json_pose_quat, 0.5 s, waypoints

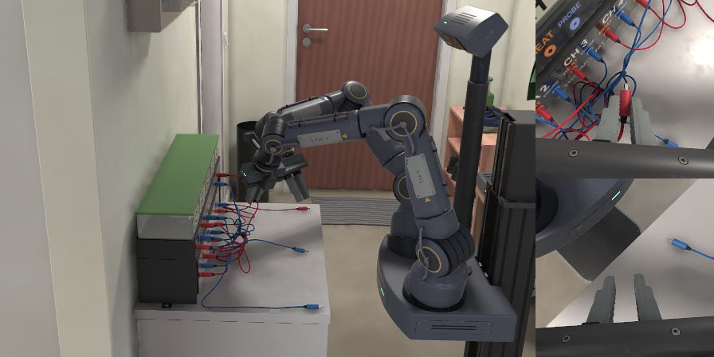R 400 -116 115, -43 38 -82, 66 75 0, 20. L 536 18 163, 26 -39 -88, -83 -55 0, 11. Base. Camera 471 1699 858, 1 -93 -36, -100 -2 1
{"right": {"position": [0.400, -0.116, 0.115], "rotation": [0.284, -0.338, -0.891, -0.108], "gripper": 0.020}, "left": {"position": [0.536, 0.018, 0.163], "rotation": [0.114, 0.855, -0.458, 0.214], "gripper": 0.011}, "base": [0.000, 0.000, 0.000]}

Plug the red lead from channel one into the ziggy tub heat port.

{"left": {"position": [0.589, 0.018, 0.151], "rotation": [0.017, 0.954, -0.060, 0.292], "gripper": 0.000}}
